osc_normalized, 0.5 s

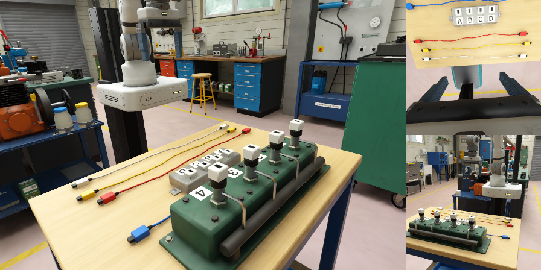R 423 -133 317, 0 0 -100, 0 -100 0, 110. Base. Camera 1016 -578 357, -65 66 -38, 72 69 -5

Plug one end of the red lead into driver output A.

[0.031, -0.125, -0.104, -0.139, 0.142, 0.320, -0.16, 0.000, 0.000, 0.000]
